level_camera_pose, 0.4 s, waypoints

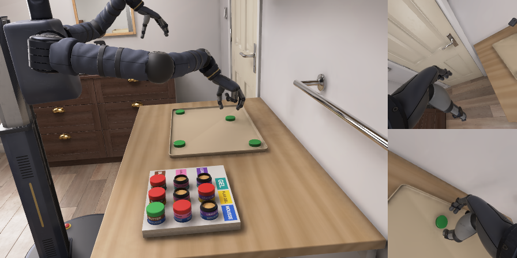R 121 404 1191, 0 100 0, 98 0 -19, 50, tips 15 14 125, 24 79 125, 7 79 125, -10 40 66, -21 39 59. L -196 148 1550, 0 100 0, -95 0 -32, 96, tips 15 12 123, 21 -106 124, 4 -106 125, -13 -107 122, -28 -104 102. Base. Camera 467, -2 38 92, 100 6 0
R530601548500600500598500481050t500500500i500500500m500500500r500500500l500500500 L451537637500600500405500468096t500500500i500500500m500500500r500500500l500500500 B500500500

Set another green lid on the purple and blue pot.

R531612548500600500599500484051r500500499l500500499
